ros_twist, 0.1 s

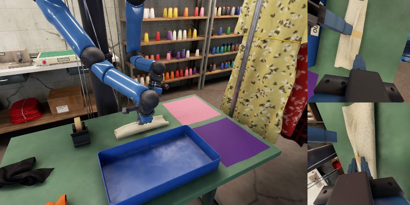R 418 83 52, -58 0 -82, 82 0 -58, 16. L 354 164 66, 22 -33 -92, -98 -7 -21, 0. Base. Camera 1084 -148 548, -79 36 -49, 42 91 -1

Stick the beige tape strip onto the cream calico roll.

right_twist: {linear: {x: -0.005, y: 0.004, z: 0.005}, angular: {x: 0.00, y: -0.03, z: 0.00}}
right_gripper: {position: 0.016}
left_twist: {linear: {x: -0.002, y: -0.100, z: -0.010}, angular: {x: 0.25, y: -0.26, z: 0.05}}
left_gripper: {position: 0.001}
cmd_vel: {linear: {x: 0.000, y: 0.000}, angular: {z: 0.00}}
